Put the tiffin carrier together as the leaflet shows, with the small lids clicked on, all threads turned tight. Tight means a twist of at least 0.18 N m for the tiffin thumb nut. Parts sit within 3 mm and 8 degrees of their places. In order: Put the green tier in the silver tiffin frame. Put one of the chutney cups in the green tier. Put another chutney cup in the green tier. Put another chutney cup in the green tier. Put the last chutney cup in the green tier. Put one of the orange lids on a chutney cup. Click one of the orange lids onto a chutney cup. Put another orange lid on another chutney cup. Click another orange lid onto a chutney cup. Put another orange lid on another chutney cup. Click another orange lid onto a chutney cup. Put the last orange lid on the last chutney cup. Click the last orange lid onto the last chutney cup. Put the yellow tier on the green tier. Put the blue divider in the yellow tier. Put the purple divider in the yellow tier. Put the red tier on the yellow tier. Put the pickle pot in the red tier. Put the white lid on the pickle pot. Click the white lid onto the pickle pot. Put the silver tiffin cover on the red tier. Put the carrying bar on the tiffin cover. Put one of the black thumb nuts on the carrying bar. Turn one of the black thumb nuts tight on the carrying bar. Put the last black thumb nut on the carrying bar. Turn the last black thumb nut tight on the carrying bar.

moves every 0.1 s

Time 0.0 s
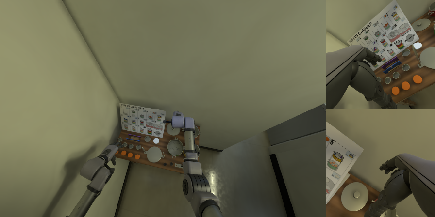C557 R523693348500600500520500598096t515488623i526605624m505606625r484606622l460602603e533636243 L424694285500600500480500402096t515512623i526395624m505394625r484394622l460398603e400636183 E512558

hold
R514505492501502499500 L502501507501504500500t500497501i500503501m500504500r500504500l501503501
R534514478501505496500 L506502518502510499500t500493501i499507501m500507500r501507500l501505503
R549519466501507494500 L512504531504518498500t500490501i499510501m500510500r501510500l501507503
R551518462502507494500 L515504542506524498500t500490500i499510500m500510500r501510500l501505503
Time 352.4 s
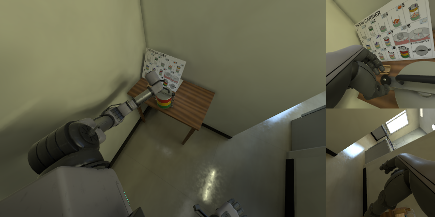C560 R583685208544588481578473556096t515488623i526605624m505606625r484606622l460602603e492649137 L489672403500600505514505401033t515477624i523429625m505429625r489460566l473463560e435639316 E555560

L499510500
L499509500
L500506500
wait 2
L500500500
Lt500497500i500503500m500503500
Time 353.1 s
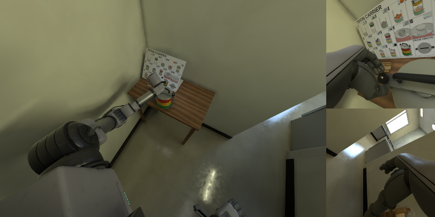C560 R583685208544588481579473556096t515488623i526605624m505606625r484606622l460602603e493649137 L489675403499600505516505401033t515477624i523429625m505429625r489460566l473463560e439641315 E555560

L501501500t500496500i500504500m500504500
Li500504500m500504500
Lt500497500i500504500m500504500
Lt500497500i500504500m500504500
Li500504500m500504500
Lt500497500i500499500m500499500
Lt501492498i500504498m500504498r500500499l500500499
Lt503471489i499516495m500515494r500500497l500500498
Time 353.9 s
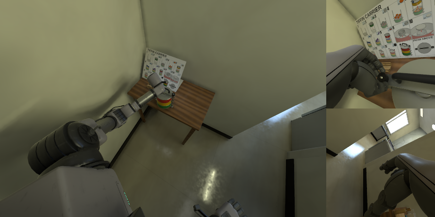C560 R583685208544588481579473556096t515488623i526605624m505606625r484606622l460602603e493649137 L489675403499600505515505401019t515470624i522436625m505436625r489460566l473463559e439641315 E555560

Lt506455475i498526490m500524488l500500497
Lt508451469i498528487m500526485r500500497
Lt508451468i498529486m500527484r500500497l500500497
Lr500500497
Lr500500497l500500498
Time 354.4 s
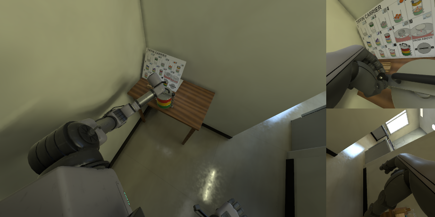C560 R583685208544588481578473556096t515488623i526605624m505606625r484606622l460602603e493649137 L489675403499600505516505401015t515467623i522437625m505437625r489460561l473463555e439641315 E555560

Lr500499497l500500498
hold
Lr500499498l500499498
L499499500501502500500
L499499500501508500500r500499498
L499499500500515500500l500499499
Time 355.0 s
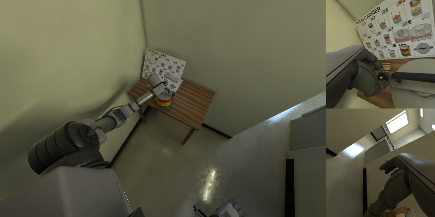C560 R583685208544588481578473556096t515488623i526605624m505606625r484606622l460602603e493649137 L489675403499600505514505401015t515467623i522437625m505437625r488458557l473462552e438641315 E555560

L499499500500519500500
L499499500500520500500
L499499500500520500500r500499500l500499499
L499499500500519500500
L499499501500512499500
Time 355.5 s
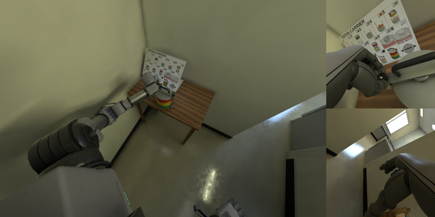C560 R583685208544588481579473556096t515488623i526605624m505606625r484606622l460602603e493649137 L489675403501600505481505402015t515467623i522437625m505437625r488457556l472461551e426637317 E555560

hold
L500499500500501500500
hold
hold
L500499501500506500500
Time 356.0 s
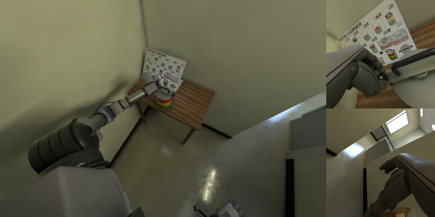C560 R583685208544588481578473556096t515488623i526605624m505606625r484606622l460602603e493649137 L489675403501600505475505403015t515467623i522437625m505437625r488457556l472460551e425636317 E555560

L500499501500512500500
L499499501500514500500
L499499501500514500500
L500499501500514500500
L500499501500513500500
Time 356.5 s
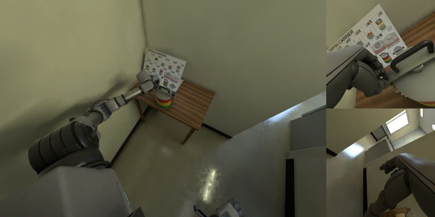C560 R583685208544588481579473556096t515488623i526605624m505606625r484606622l460602603e493649137 L489675403502600504454505411015t516468623i522437625m505437625r488457556l472460551e419631320 E555560

L500499500500509500500
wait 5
L501499500t505452469m500527485
hold
hold
L501498500t501472488i499515494m500514493
Lt500499500i500501500m500501500
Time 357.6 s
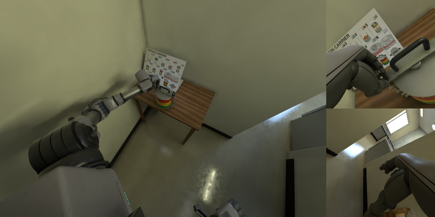C560 R583685208544588481579473556096t515488623i526605624m505606625r484606622l460602603e493649137 L489675403502600504448505415015t517468623i522437625m505437625r488457556l472460551e418630321 E555560

Lt500501500i500499500m500499500
L501498500
L500498500t500499499i500500499m500500499
L500498500t500499499i500499499m500499499
L500496500t500503499i500495500m500496499
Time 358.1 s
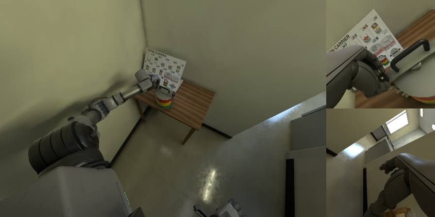C560 R583685208544588481579473556096t515488623i526605624m505606625r484606622l460602603e493649137 L489674403502600504447505415021t517471624i522435625m505435625r488457556l472460551e417629321 E555560

L500493500t500509500i501491501m500491500r500502504l500501504
L500485499t499512501i501489501m500489501r500501505l501502505
L502475496t499511501i501489500m500489500r500501505l500502506
L509465489t499507501m500493500r500501505l500501505
L516460480i500498500m500497500r500501504
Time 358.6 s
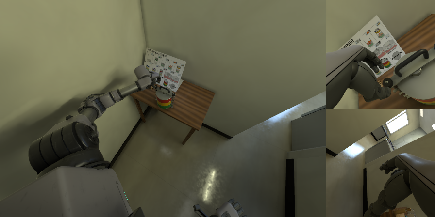C560 R582685208544588481579473556096t515488623i526605624m505606625r484606622l460602603e493649137 L490664401502600505447505415049t515484624i523420625m505421625r489459562l473463558e414624324 E555560

L522460470r500501504
L522465465
L520474468
L516482475
L510490485
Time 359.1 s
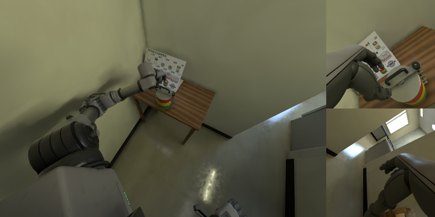C560 R583685208544588481579473556096t515488623i526605624m505606625r484606622l460602603e493649137 L500648385502600505447505415050t515486625i523421625m505420625r489460566l473462559e417625324 E555560

hold
hold
hold
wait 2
L500501500
hold
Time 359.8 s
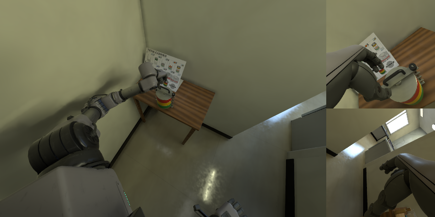C560 R583685208544588481579473556096t515488623i526605624m505606625r484606622l460602603e493649137 L501648384502600504447505415050t515486625i523421625m505420625r489460566l473462559e418626324 E555560

hold
hold
hold
hold
hold
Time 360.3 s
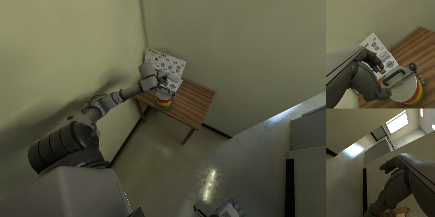C560 R583685208544588481578473556096t515488623i526605624m505606625r484606622l460602603e493649137 L501648384502600504447505415050t515486625i523421625m505420625r489460566l473462559e418627324 E555560

hold
hold
